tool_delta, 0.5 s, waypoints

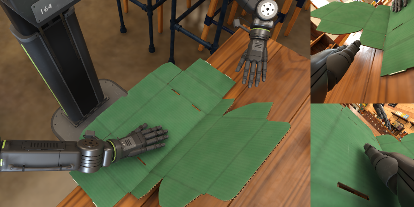R -61 786 315, 27 95 14, 84 -30 45, 25, tips 46 87 62, 23 120 82, 3 129 86, -14 122 82, -34 103 72. L 282 726 541, -9 94 -33, 24 34 91, 25, tips 47 -87 63, 23 -120 82, 4 -129 86, -15 -121 81, -34 -105 70. Base. Camera 1532, -2 86 51, 100 2 0

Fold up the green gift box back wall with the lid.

R504487480505501499481i500498500m504484514r500499500 L468461541 B500500500
